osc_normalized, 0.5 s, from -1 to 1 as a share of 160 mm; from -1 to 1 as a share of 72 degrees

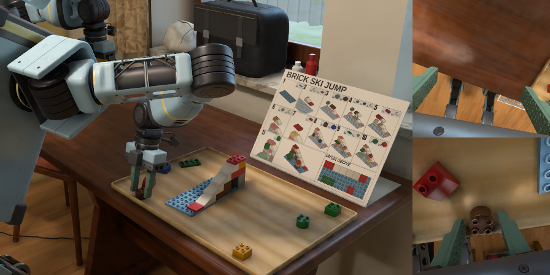R 289 -273 27, -21 1 -98, -8 -100 0, 44. L 431 31 245, 0 0 -100, 0 -100 0, 110. Base. Camera -591 -1144 711, 74 55 -39, 60 -80 2

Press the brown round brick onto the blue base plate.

[0.000, 0.001, -0.012, 0.000, 0.000, 0.000, 0.93, 0.000, 0.000, 0.000, 0.000, 0.000, 0.000, -1.00, 0.000, 0.000, 0.000]
